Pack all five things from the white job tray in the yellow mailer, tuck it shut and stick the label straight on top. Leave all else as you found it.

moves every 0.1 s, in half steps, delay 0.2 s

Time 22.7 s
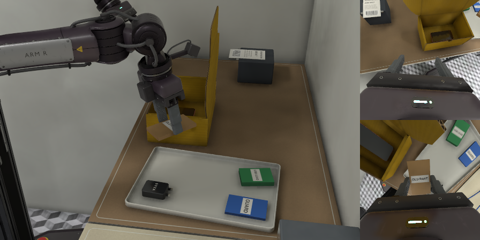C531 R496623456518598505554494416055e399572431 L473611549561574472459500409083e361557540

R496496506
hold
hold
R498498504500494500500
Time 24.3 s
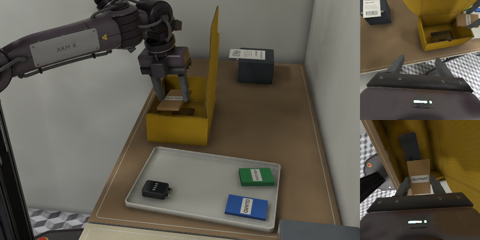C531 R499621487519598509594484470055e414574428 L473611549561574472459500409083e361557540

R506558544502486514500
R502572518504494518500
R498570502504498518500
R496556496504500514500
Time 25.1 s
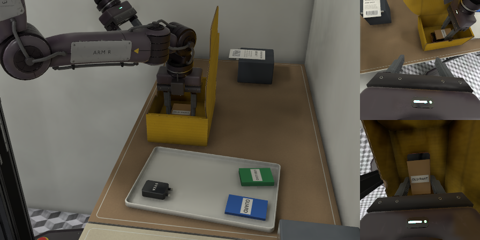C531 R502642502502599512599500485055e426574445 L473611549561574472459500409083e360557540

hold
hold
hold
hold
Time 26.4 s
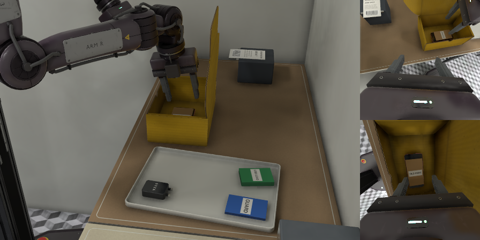C531 R504629501519598509597482486063e427574431 L473611550561574472459500409083e360557540

R483490432510534502500
R481498424510536504500
R481502420510536502500
R483502422510536502500
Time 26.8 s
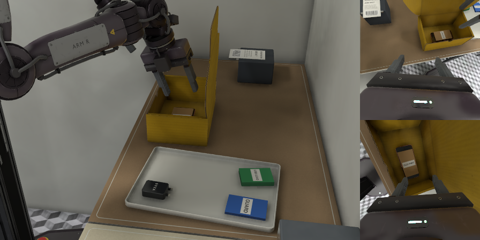C531 R502620490532594507590471468066e424573419 L473611549561574472459500409083e360557540

R485502422510536502500
R487502424510536502500
R495502428510536502500
R505502430510536502500
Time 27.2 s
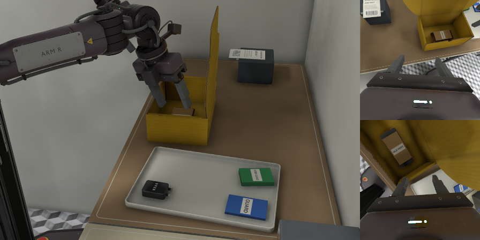C531 R498621473532594506578477442066e409571414 L473611549561574472459500409083e360557540

R515504432506536504500
R525506436504536506500
R537508440506536508500
R545510442506538508500
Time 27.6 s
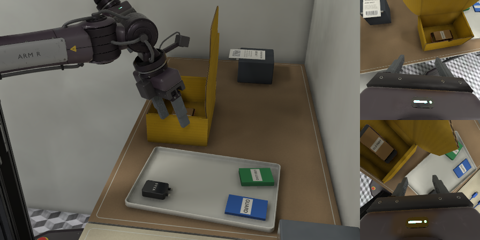C531 R499621459532595504562483423066e398571422 L473611549561574472459500409083e361557541

R549508444504536508500
R549508444504536508500
R549508446504536506500
R549508446504536506500
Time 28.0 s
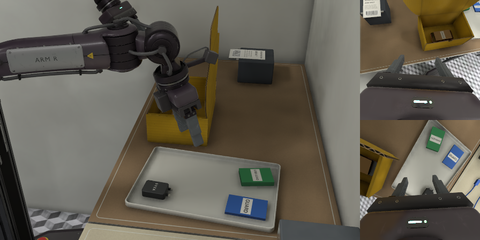C531 R509624444526597500536490407066e406574432 L473611549561574472459500409083e361557540

R549506444506536508500
R549506444506538508500
R549508446504538506500
R549508446504536506500
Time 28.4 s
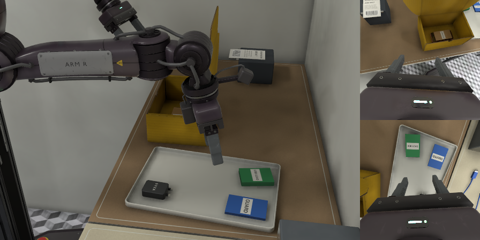C531 R521626432520598498509496401066e420575435 L473611549561574472459500409083e360557540

R544512452504532506500
R536516460504528504500
R520524474502516502500
R506528492
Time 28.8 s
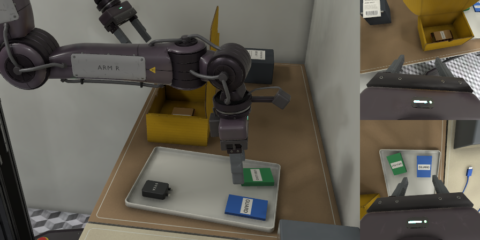C531 R531628421514599497485499401066e435573434 L473611549561574472459500409083e360557540

R498520500
hold
hold
hold
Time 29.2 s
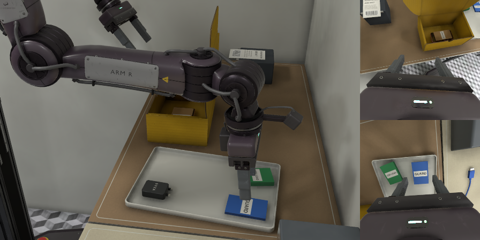C531 R535634417512599497475500403066e440572435 L473611549561574472459500409083e360557540

R498514500
R498530500
R498536500
R498532500
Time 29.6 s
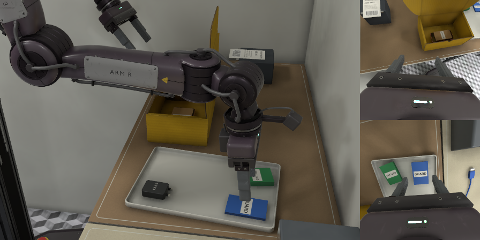C531 R535634417512599497475500403066e440572435 L473611549561574472459500409083e360557540

R496528500
R498522500e510496508
R498518500
R498516502
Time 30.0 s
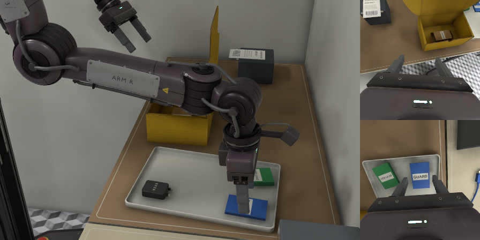C531 R535642417512599497475500403066e441572436 L473611549561574472459500409083e360557540

R498508500
hold
R498498500
R498498500500500500497
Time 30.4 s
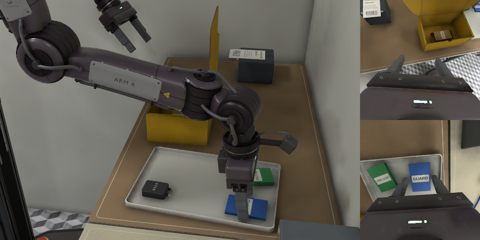C531 R535646417512599497475500403066e442571437 L473611549561574472459500409083e360557540

hold
hold
R498498500500500500497
hold
R498498500500500500497
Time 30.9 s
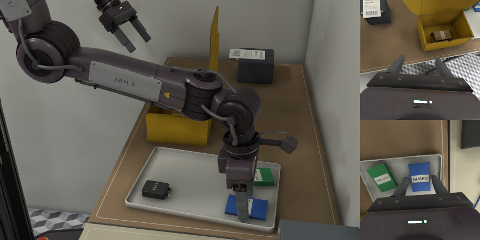C531 R535646417512599497475500403063e442571437 L473611549561574472459500409083e360557540

hold
R498500500500500500497
hold
R498498500500500500497
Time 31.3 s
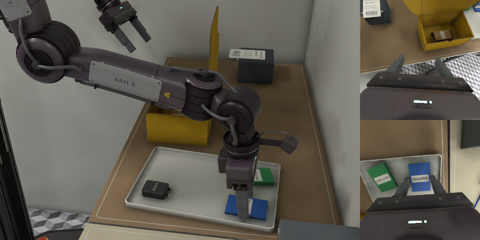C531 R535646417512599497475500403057e442571437 L473611549561574472459500409083e360557540

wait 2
R498496500
R498478500
R496460504
R486450514498492498500
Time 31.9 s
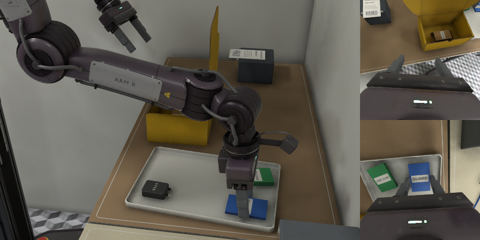C531 R535646417512599497475500403053e442571437 L473611549561574472459500409083e360557540

R474448524498482498500
R460460538498474498500
R452474548498468498500
R448480552498466498500
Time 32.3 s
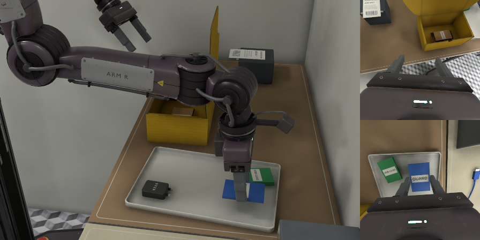C531 R532636419513599497481499402053e436573436 L473611549561574472459500409083e360557540

R448480552500464498500
R449482554500464498500
R448482552498464498500
R446480553498466498500
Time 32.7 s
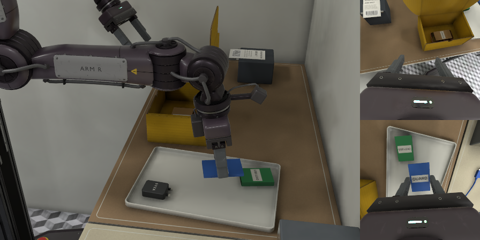C531 R523632429515599498503498400053e423575437 L473611549561574472459500409083e360557540

R446480553498466496500
R448482552498464496500
R448482550498464498500
R450482550498466498500
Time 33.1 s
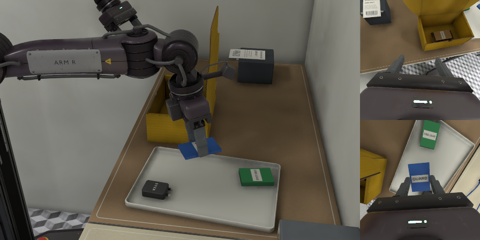C531 R510627443517598502533496406053e410574436 L473611549561574472459500409083e360557540

R452482548498468498500
R460484538500474498500
R468488528500480500500
R480494518500488500500
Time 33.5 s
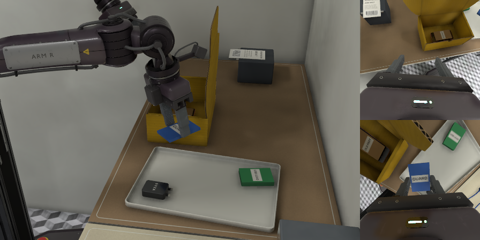C531 R499623454519598504557493418053e401573432 L473611549561574472459500409083e361557540

R488496510500494500500
hold
hold
hold
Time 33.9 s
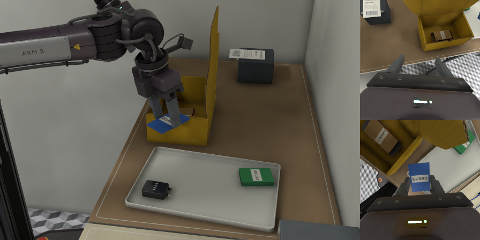C531 R494621459518598506565493425053e398572430 L473611549561574472459500409083e361557541

R480498506500492498500
R466496516498482498500
R480496540496474498500
R505498562494468496500
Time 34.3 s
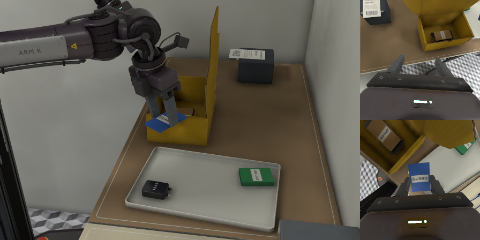C531 R493621459518598507567492426053e396571429 L473611549561574472459500409083e361557540

R521500576494466496500
R525502582496464498500
R527500586496462498500
R525498586496462496500
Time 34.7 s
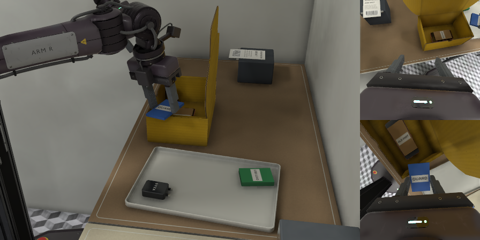C531 R493621474519598507584487447053e403572424 L473611549561574472459500409083e361557540

R523500584496464496500
R521506578496466498500
R519524564498472504500
R514546546500480512500
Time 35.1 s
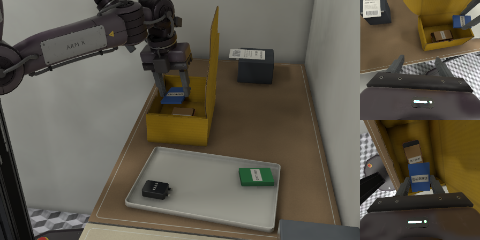C531 R499622493519598509595484473053e418575429 L473611549561574472459500409083e361557540

R506562524502490518500
R500566508504496520500
R496554500504500514500
R496536498502500508500
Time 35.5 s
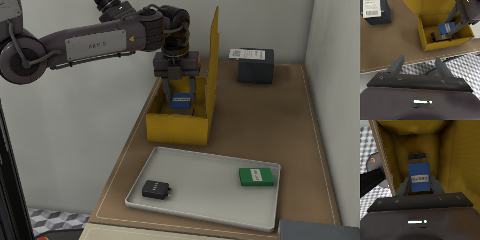C531 R502633502507599510599494485053e425574441 L473611550561574472459500409083e360557540

R498526496
R500522496500500500508
R500514496
hold
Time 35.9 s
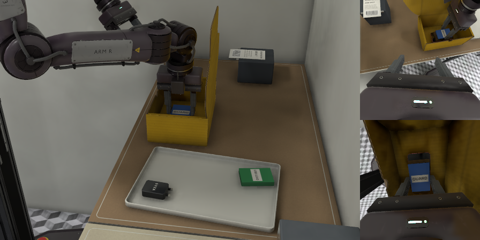C531 R502641502501599512599500486053e427574445 L473611549561574472459500409083e360557540

hold
hold
hold
R498494498
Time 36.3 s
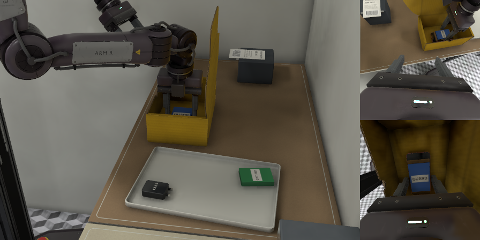C531 R502642501502599511599500486061e428574445 L473611549561574472459500409083e360557540

R498476500500500498500
R500454500500500494500
R502430496498500484500
R504414492498502478500
R498422474498510482500
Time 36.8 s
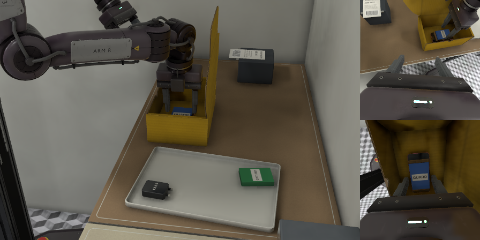C531 R502637502504599511599498486061e426574444 L473611549561574472459500409083e360557540

R494444450500520488500
R489472428504528494500
R485492416504534500500
R485500410504536504500
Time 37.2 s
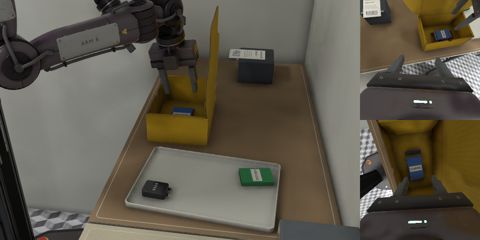C531 R502622496518598509596484478061e423575434 L473611549561574472459500409083e360557540

R485502410506536504500
R483502412506536502500
R485502412504536502500
R493502414504536504500
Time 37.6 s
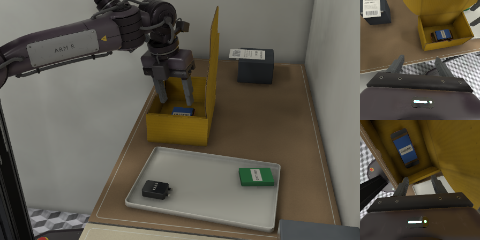C531 R499621477519598508587487453061e410574429 L473611549561574472459500409083e360557540

R503504422504536504500
R521508432504536502500
R537510440504536502500
R558510447504536502500
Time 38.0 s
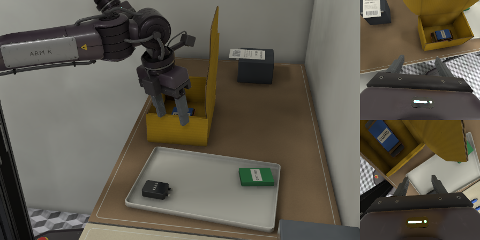C531 R498621458519598507571492430061e400573433 L473611549561574472459500409083e361557540

R572512455502536502500
R578514459502536502500
R578514461502536502500
R578508469502536502500
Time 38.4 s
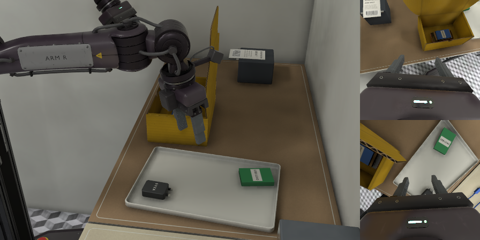C531 R510624447518598505549495413061e410574438 L473611549561574472459500409083e361557540

R578502475502536502500
R578496489502536504500
R576494501502534506500
R562508505502526506500
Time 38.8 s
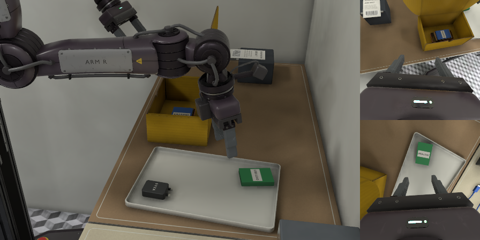C531 R528627440517599502523498403061e428574438 L473611549561574472459500409083e360557540

R542526506500518504500
R518534504500510502500
R502532500
R496518500
